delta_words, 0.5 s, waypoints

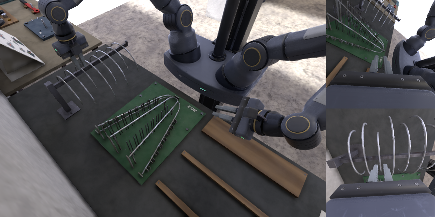R -351 488 582, 0 100 0, 67 0 74, 15. L 174 474 331, -59 51 62, 43 -45 79, 13. Base. Camera 684, -1 81 59, 100 1 0

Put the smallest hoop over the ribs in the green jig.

R left 1 down 26 near 1 tipaway 0 L right 0
